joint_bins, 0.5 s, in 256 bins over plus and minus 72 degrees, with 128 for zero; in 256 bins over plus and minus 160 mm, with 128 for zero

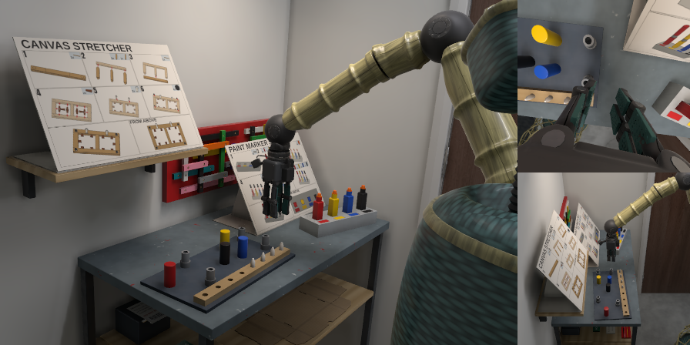R joints 146 14 15 99 -25 -54 18, 760 -211 923, -1 -1 -100, 5 -100 1, 36. Torso joints 467. Base. Camera -167 715 1368, 71 -65 -25, -66 -75 5

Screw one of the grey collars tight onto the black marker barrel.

124 123 130 131 128 136 133 82 129 128 128 128
